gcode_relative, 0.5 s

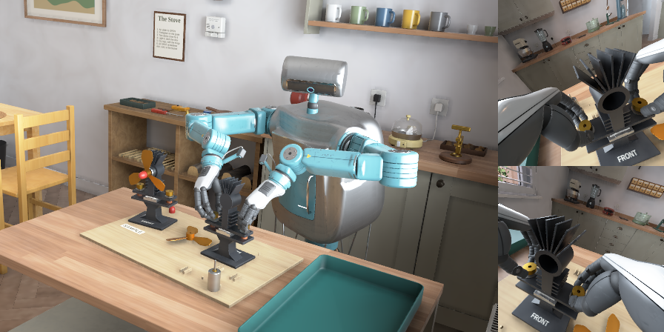R 559 127 129, -14 39 -91, 95 32 -1, 16, tips 15 32 123, 21 63 125, 4 64 125. L 523 235 131, 15 -30 -94, -89 -45 0, 18, tips 16 -30 124, 21 -64 125, 4 -62 125. Base. Camera 1312 1338 707, -55 -78 -29, -83 56 7

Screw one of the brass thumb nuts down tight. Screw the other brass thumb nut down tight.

T1 G91 G1 X-0.6 Y-0.1 Z1.0 A0.2 B-0.5 C-36.6 S1.2
T1 M100 (thumb) -1.0 -8.4 3.0
T1 M100 (index) 0.7 5.8 2.1
T1 M100 (middle) -0.3 3.6 1.3
T2 G91 G1 X0.4 Y-0.4 Z-0.5 A0.0 B0.1 C-36.7 S1.8
T2 M100 (thumb) 0.0 0.6 0.7
T2 M100 (index) 0.5 -0.8 -0.3
T2 M100 (middle) -0.4 -0.1 -0.8
